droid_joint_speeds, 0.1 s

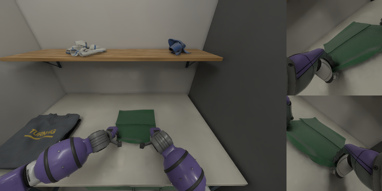R joints 33 12 -34 104 -6 -74 36, 486 -60 814, 6 1 -100, 100 1 6, 7, tips 17 43 118, 21 63 123, 4 67 123, -13 69 122. L joints 53 46 -61 107 13 -63 64, 493 168 815, 7 0 -100, -100 -1 -7, 12, tips 17 -38 121, 20 -64 124, 4 -67 124, -13 -67 122. Torso joints 471. Base. Head 0 34. Camera 155 0 1379, 83 0 -56, 0 -100 0

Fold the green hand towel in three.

[-0.02, 0.00, 0.00, 0.01, -0.01, 0.00, 0.00, 1.00, -0.003, -0.018, 0.014, 0.000, 0.000, 0.000, 0.000, -0.010, 0.004, 0.000, -0.017, 0.000, -0.01, 0.01, 0.00, 0.03, 0.02, -0.02, 0.00, 1.00, 0.001, -0.003, 0.009, 0.000, 0.000, 0.000, 0.000, 0.000, 0.000, 0.000, 0.011, 0.000, 0.000, 0.000, 0.000, 0.00, 0.00, 0.00]
